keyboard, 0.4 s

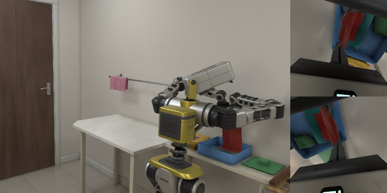R 637 439 1653, 28 93 24, 72 -37 59, 2. L 568 438 1734, 28 93 24, -72 37 -59, 3. Base. Camera 649, 1 16 99, 100 -4 0

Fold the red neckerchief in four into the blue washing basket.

R> a9 r27 s7 k3 j3 L> a8 r26 s7 k3 j4
